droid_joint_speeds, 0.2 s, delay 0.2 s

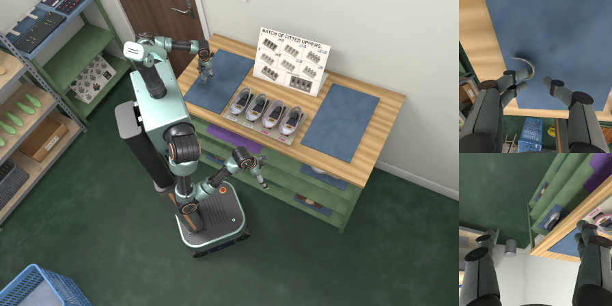R joints -21 9 140 7 -97 -67, 362 -253 201, 37 0 -93, 26 96 10, 126, tips 0 -75 146, 12 74 147, -12 74 147. L joints -28 67 99 57 -72 132, 299 545 99, -9 12 -99, 50 -85 -15, 24, tips 0 21 146, 12 -20 147, -12 -20 147. Torso joints 910. Base. Camera 157 -976 1726, 5 50 -86, 94 -33 -14

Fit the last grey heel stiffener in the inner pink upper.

[0.00, 0.00, 0.00, 0.00, 0.00, 0.00, 0.00, 0.000, 0.000, 0.000, 0.000, 0.000, 0.000, 0.000, 0.000, 0.000, -0.03, 0.00, -0.04, 0.00, 0.05, 0.09, 0.81, 0.000, 0.000, 0.000, 0.000, 0.000, 0.000, 0.000, 0.000, 0.000, 0.000, 0.000, 0.000, 0.00]
